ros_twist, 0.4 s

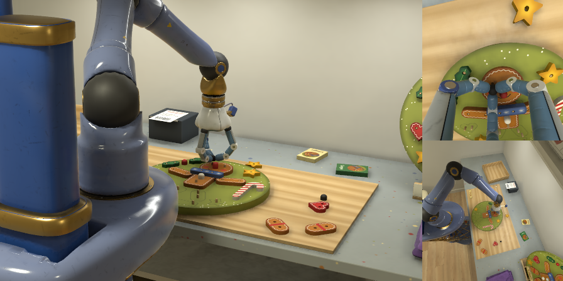R 547 14 51, 0 0 -100, -64 -77 0, 12, tips 0 -14 132, 12 7 132, -12 7 132. Base. Camera -1008 -715 650, 86 41 -30, 43 -90 2

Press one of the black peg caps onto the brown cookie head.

twist: {linear: {x: -0.001, y: -0.001, z: -0.017}, angular: {x: 0.00, y: 0.00, z: 0.00}}
gripper: {position: 0.000}
thumb: {thumb_x: 0.000, thumb_y: 0.000, thumb_z: 0.000}
index: {index_x: 0.000, index_y: 0.000, index_z: 0.000}
middle: {middle_x: 0.000, middle_y: 0.000, middle_z: 0.000}
cmd_vel: {linear: {x: 0.000, y: 0.000}, angular: {z: 0.000}}
